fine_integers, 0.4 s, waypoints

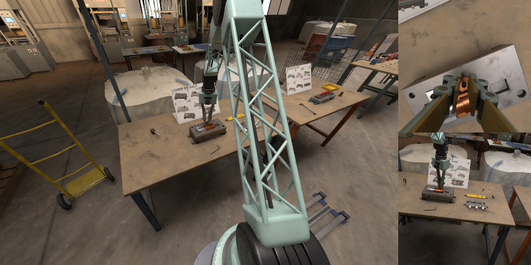R 828 -258 117, 0 0 -100, -51 -86 0, 15. Base. Camera 56 174 775, 67 -32 -67, -43 -90 0
82752,-25764,11691,-30299,8234,-44,1466,0,0,0

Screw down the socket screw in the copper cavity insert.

82894,-25247,11643,-31393,805,-32,2365,1,-1,-1
